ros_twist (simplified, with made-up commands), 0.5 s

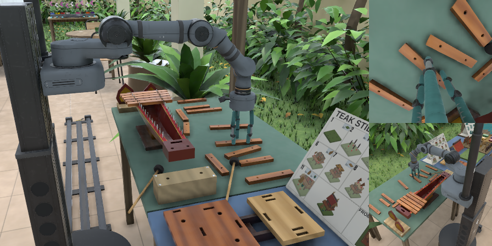R 682 -80 28, 0 -1 -100, -15 -99 1, 56. Base. Camera 82 -1215 614, 28 88 -38, 95 -30 0

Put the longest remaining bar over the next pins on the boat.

twist: {linear: {x: 0.001, y: 0.000, z: -0.013}, angular: {x: 0.00, y: 0.00, z: 0.00}}
gripper: {position: 0.030}
cmd_vel: {linear: {x: 0.000, y: 0.000}, angular: {z: 0.000}}
